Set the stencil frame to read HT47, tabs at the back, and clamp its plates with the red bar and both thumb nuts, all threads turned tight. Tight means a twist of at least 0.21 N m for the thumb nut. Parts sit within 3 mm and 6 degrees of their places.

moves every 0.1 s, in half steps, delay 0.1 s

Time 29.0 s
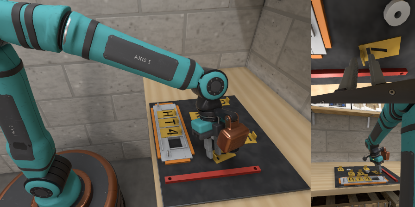C537 R543622341514594468592500539021

R497504501
hold
hold
R499498502500500500479
hold
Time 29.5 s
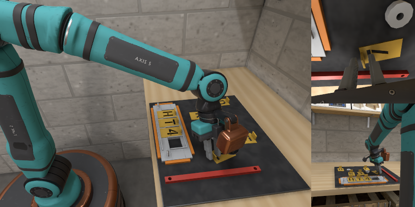C537 R543622341514594468592500539021

hold
hold
R498496499
R498490499
R497480501
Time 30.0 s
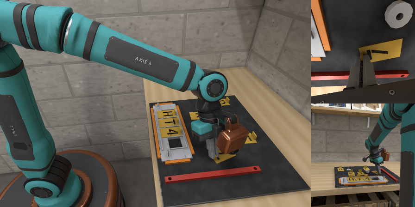C537 R543622341514594468592500539003

R497462503500496500500
R496446505500488500500
R495438507500470500500
R491440509500452500500
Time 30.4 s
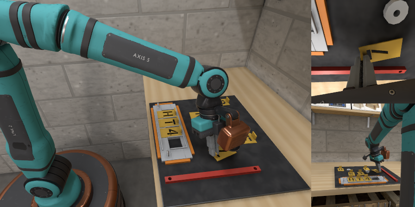C537 R543618341514594468591500541003

R486454515500430500500
R483472518501416498500
R479484522501404498500
R479492522500400497500
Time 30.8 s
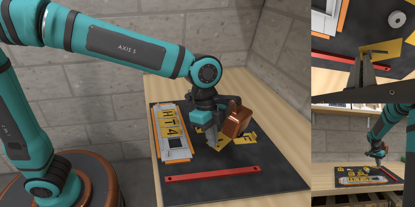C537 R541610343525594476568500574003

R477496526499398498500
R477498525499398498500
R476498525500398500500
R473498525502398500500
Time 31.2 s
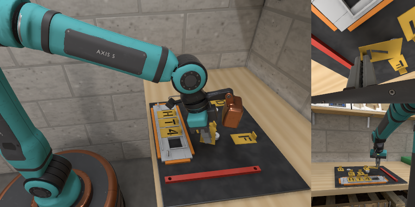C537 R538609346534594491523501597003

R472498525502398500500
R471498526502398500500
R471498525502398500500
R468498525502398501500
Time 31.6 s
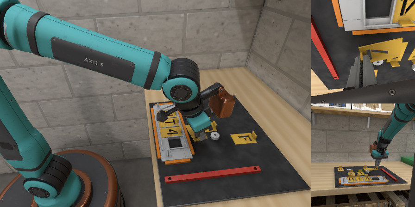C537 R533609351532594514459501591003

R467500523502398501500
R466500522502398501500
R466500523499398501500
R466500521500398503500
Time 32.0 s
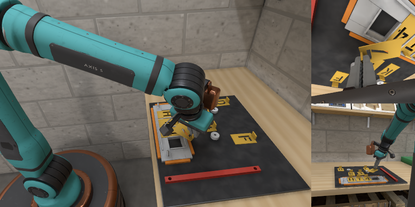C537 R528609354520594529416501554003

R467504518501406502500
R471514515501418502500
R478530511500438502500
R483540508500456502500
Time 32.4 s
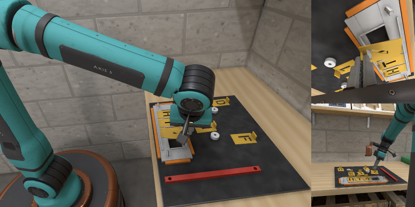C537 R523611357503594535400501505003

R490542506500476502500
R494532504
R498518502
hold
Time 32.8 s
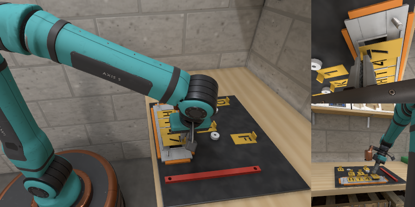C537 R522617358497594535400500490003

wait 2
R498498502
hold
R498500502
R498504504
R498510504
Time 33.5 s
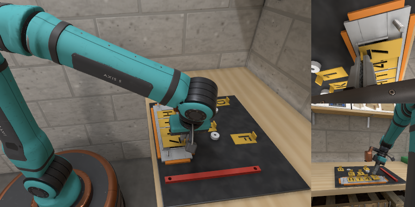C537 R522618358497594535400500491003

R498512504500498500500
R498512502
hold
hold
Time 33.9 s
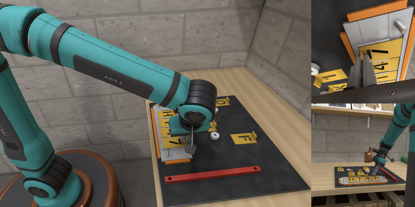C537 R522620358496594535401500490003

hold
hold
R500500502500500500515
hold
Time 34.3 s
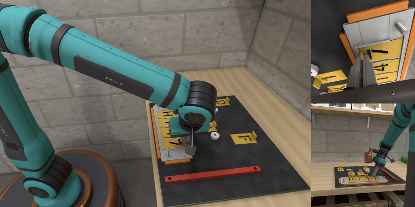C537 R522620358496594535401500490017

hold
R498498502
R498494502
R498488502
R500476500498504500500
